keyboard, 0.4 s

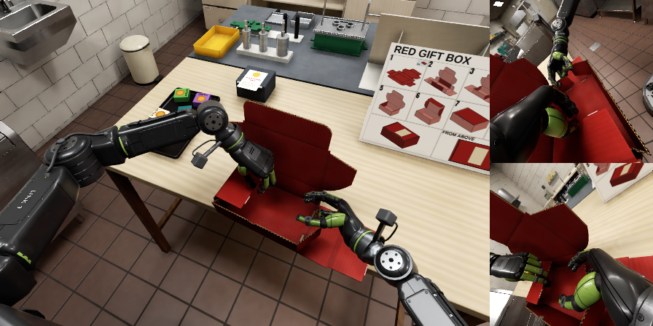R 115 609 355, -92 21 34, 39 27 88, 55, tips 15 11 124, 24 82 125, 11 80 125, -10 41 66, -21 40 60. L -3 610 425, 1 100 3, -91 0 41, 7, tips 15 -37 124, 24 -58 126, 6 -59 126, -10 -40 67, -21 -39 60. Base. Camera 1549, -4 77 64, 100 5 0

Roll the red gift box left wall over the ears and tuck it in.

R> r4 w1 k5 j4 z4 middle -3 2 0 L> a3 f9 thumb 0 1 1
